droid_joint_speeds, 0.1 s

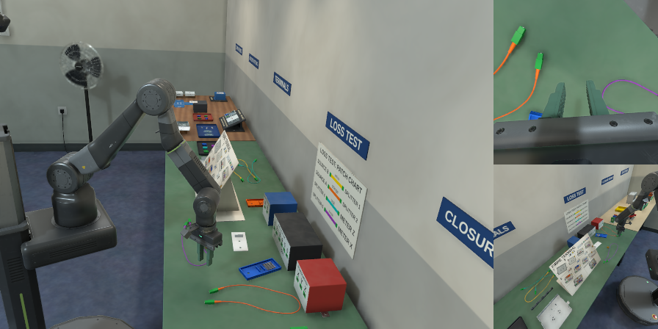R joints 40 54 89 0 38 120, 398 -369 84, 0 0 -100, -34 94 0, 30. Torso joints 544. Base. Camera -137 -1366 923, 52 76 -39, 84 -54 6

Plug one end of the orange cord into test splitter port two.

[0.00, 0.00, 0.00, 0.00, 0.00, 0.00, 0.73, 0.000, 0.240, 0.139, -0.54]
